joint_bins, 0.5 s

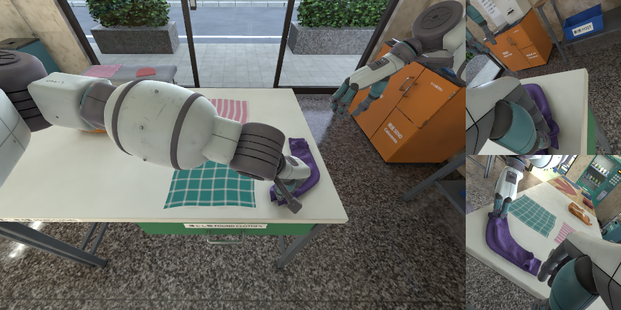R joints 126 63 -90 84 126 -80 -73, 742 -377 937, 0 1 -100, -3 100 1, 31, tips 21 32 153, 30 83 155, 6 84 154. L joints 123 26 -101 131 51 -62 61, 501 -142 824, -1 3 -100, -58 81 3, 0, tips 19 -50 154, 25 -67 154, 6 -64 154. Torso joints 329. Base. Head 0 48. Camera 244 1 1276, 67 0 -74, 0 -100 0

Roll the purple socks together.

129 128 128 128 128 127 129 66 128 128 128 128 128 128 128 128 128 147 117 131 115 176 118 114 1 128 128 128 128 128 128 128 128 128 125 128 128 128 128 128
